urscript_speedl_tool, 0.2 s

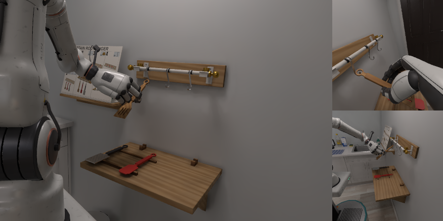R -135 144 946, 41 62 67, 86 -1 -52, 16, tips 22 47 176, 34 84 178, 9 84 177, -15 61 80, -31 59 72. Base. Camera 448, 1 20 98, 100 -7 0

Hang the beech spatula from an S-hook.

speedl(in_tool([-0.024, 0.000, 0.071, -0.01, 0.48, 0.00]), a=5)
rq_move(253)
set_thumb([-0.001, 0.005, 0.000])
set_index([-0.002, -0.006, -0.004])
set_middle([0.000, 0.000, 0.000])
set_ring([0.000, 0.000, 0.000])
set_little([0.000, 0.000, 0.000])
set_base([0.000, 0.000, 0.00])
